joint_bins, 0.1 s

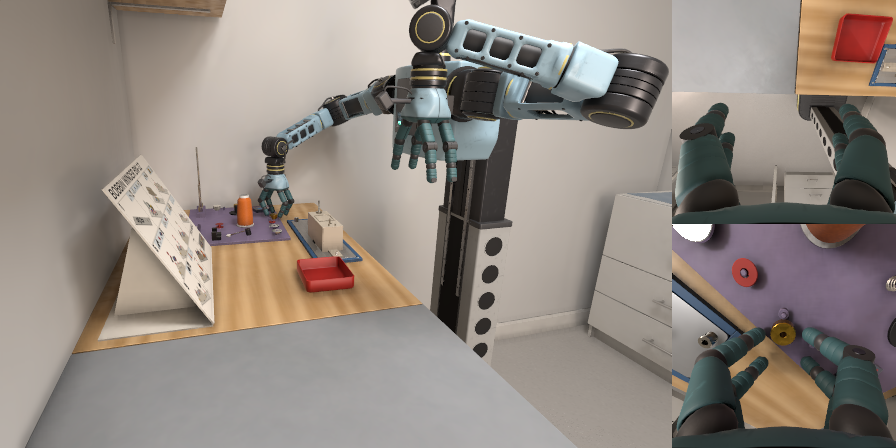R joints 53 74 -77 103 -106 69 -105, 414 -371 30, 0 0 -100, 72 -69 0, 37, tips 19 -27 131, 19 27 131, -19 27 131, -19 -26 131. L joints 97 103 -75 137 -75 106 -54, 286 360 293, 0 0 -100, 0 -100 0, 112, tips 19 66 131, 19 -66 131, -19 -66 131, -19 66 131. Torso joints 752. Base. Camera 658 1001 406, -30 -91 -29, -95 31 2

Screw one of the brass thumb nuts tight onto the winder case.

128 128 128 128 128 128 128 86 128 128 128 128 128 128 128 128 128 128 128 128 128 128 128 128 128 128 128 255 128 128 128 128 128 128 128 128 128 128 128 128 128 128 128 128
